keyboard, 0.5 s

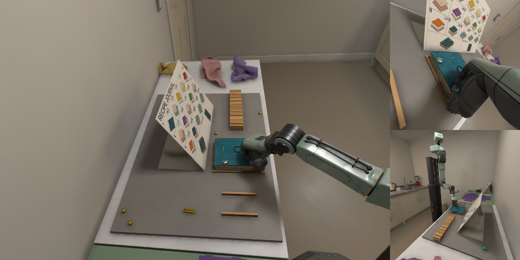R 155 773 645, -1 100 2, -47 -3 88, 12, tips 23 33 129, 24 76 130, 8 52 87, -13 49 78. Base. Camera 817, -6 67 74, 100 8 0

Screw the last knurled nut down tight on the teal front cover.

> a1 w1 q25 x1 index 0 1 0
